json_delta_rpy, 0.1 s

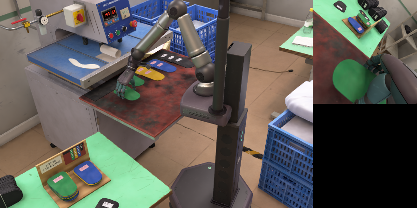R 489 116 203, 6 1 -100, 18 98 2, 90, tips 15 -12 123, 21 92 125, 4 93 125, -13 92 121, -28 91 109. Base. Camera -477 1481 1296, 41 -71 -58, -88 -47 -5

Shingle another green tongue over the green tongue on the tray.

{"arm": {"position": {"x": 2.5, "y": -24.5, "z": 0.1}, "rotation": {"roll": -0.1, "pitch": -0.2, "yaw": 0.2}, "grip": 0.78}}
